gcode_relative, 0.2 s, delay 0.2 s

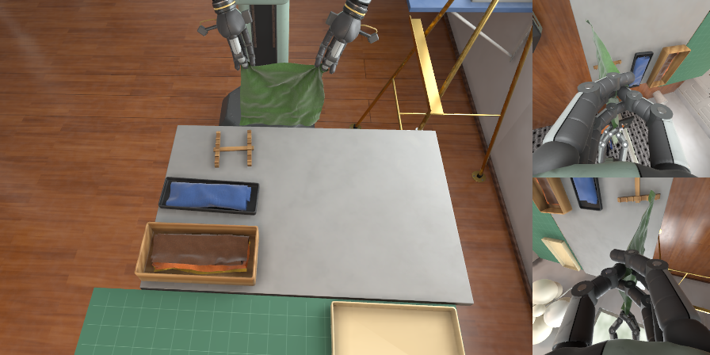R 638 0 1109, 35 29 -89, -93 0 -37, 0, tips 0 -3 144, 23 -5 143, 0 12 150, -23 -8 143. L 645 228 1109, 32 -40 -86, 94 0 35, 0, tips 0 3 143, 23 8 143, 0 -9 150, -23 7 143. Base. Camera 1513 133 1870, -54 -6 -84, -5 100 -4

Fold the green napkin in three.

T1 G91 G1 X1.2 Y1.8 Z-0.8
T2 G91 G1 X1.2 Y1.8 Z-1.1
M100 (base) 17.4 36.9 -0.1
